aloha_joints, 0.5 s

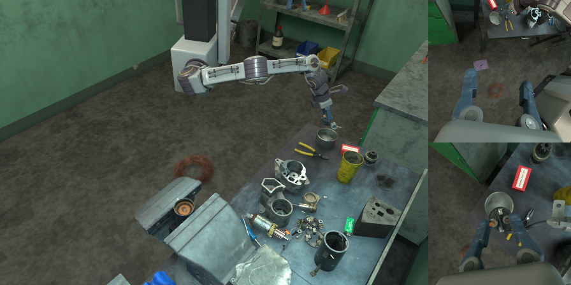R joints 113 3 57 52 57 -22 119, 578 -89 154, 41 10 -91, 45 -89 10, 31. L joints 170 25 32 70 77 -85 82, 364 231 452, 21 -50 -84, -73 -65 21, 72. Torso joints 400. Base. Camera 446 -1150 919, -23 68 -69, 95 31 -1
[2.960, 0.440, 0.563, 1.213, 1.336, -1.480, 1.428, 1.00, 1.967, 0.047, 0.995, 0.900, 0.994, -0.383, 2.075, 0.43, 0.400, 0.000, 0.000, 0.000]

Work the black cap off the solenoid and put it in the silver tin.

[2.959, 0.441, 0.563, 1.213, 1.335, -1.480, 1.428, 1.00, 1.949, 0.039, 0.986, 0.887, 0.988, -0.368, 2.083, 0.00, 0.400, 0.000, 0.000, 0.000]
